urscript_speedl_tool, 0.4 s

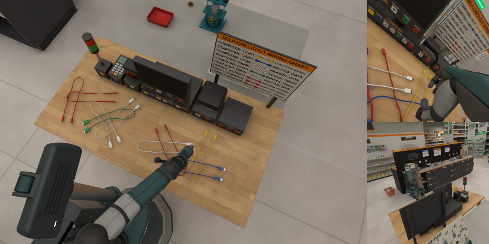R 13 1111 224, 6 100 -3, 59 -1 81, 19, tips 17 23 106, 17 70 108, 6 43 74. Base. Camera 2088, 0 94 35, 100 0 0

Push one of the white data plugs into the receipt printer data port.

speedl(in_tool([0.000, 0.000, 0.000, 0.00, 0.00, 0.00]), a=5)
rq_move(205)
set_thumb([0.000, 0.000, 0.000])
set_index([0.000, 0.000, 0.000])
set_middle([0.000, 0.000, 0.000])
set_base([0.183, 0.003, 0.083])
